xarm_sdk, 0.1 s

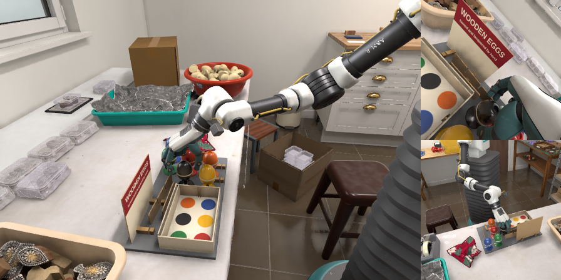R 479 -538 82, 0 0 -100, 89 -46 0, 58, tips 15 10 124, 24 83 126, 6 84 125, -10 40 66, -22 39 60. Base. Camera 759 5 546, -49 -70 -52, -81 58 -2
arm.set_servo_cartesian([479.0, -538.0, 81.8, 179.8, -0.1, 62.6])
arm.set_gripper_position(515)
arm.move_thumb(15.0, 10.3, 124.4)
arm.move_index(23.6, 83.4, 125.6)
arm.move_middle(6.0, 83.6, 125.2)
arm.move_ring(-9.7, 40.3, 66.2)
arm.move_little(-21.6, 38.9, 59.9)
base.move(0.0, 0.0, 0.0)

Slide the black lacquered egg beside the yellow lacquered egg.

arm.set_servo_cartesian([478.8, -537.7, 75.9, 179.7, 0.0, 62.6])
arm.set_gripper_position(519)
arm.move_thumb(15.1, 10.0, 124.4)
arm.move_index(23.8, 83.7, 125.6)
arm.move_middle(6.0, 83.8, 125.3)
arm.move_ring(-9.8, 40.3, 66.5)
arm.move_little(-21.4, 38.9, 60.0)
base.move(0.3, 0.0, 0.0)
